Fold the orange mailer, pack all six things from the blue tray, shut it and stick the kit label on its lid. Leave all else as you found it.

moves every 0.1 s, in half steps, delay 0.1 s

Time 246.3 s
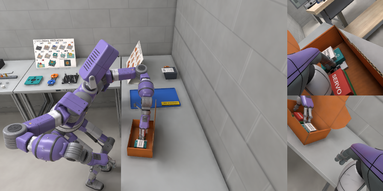C539 R449738397500600500597500526096t515488623i524606624m506606626r490540566e354682403 L501767481500600500511500599096t515512623i524395624m506394626r490459565e499703577

hold
hold
L500488500
L500466500
L501442503
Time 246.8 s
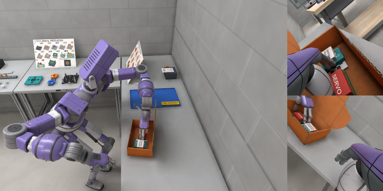C539 R449738397500600500597500526096t515488623i524606624m506606626r490540566e354682403 L501765481500600500511500599096t515513623i524395625m506394626r490459566e499701578

L501430510e494464513
L502430524500498500500e490464524
L505438545500496500500e483470543
L509456571500494500500e473482568
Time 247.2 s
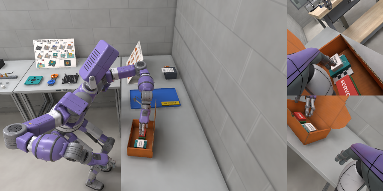C539 R449738397500600500597500526096t515488623i524606624m506606626r490540566e354683404 L502751485500600500510500600096t515512623i524395625m506394626r490459566e497694583

L511478593500492500500e463496588
L515492614500490500500e449508603
L519500626502488501500e438516605
L526502626502488501500e432516597
